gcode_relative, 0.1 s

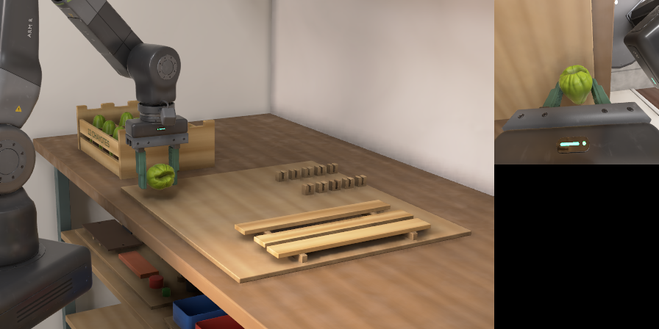R 327 -175 46, 0 0 -100, -76 65 0, 51. Camera -1004 -939 505, 88 38 -27, 40 -92 1

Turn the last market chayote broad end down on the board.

G91 G1 X0.2 Y0.0 Z-2.5 A0.0 B0.0 C0.0 S47.4
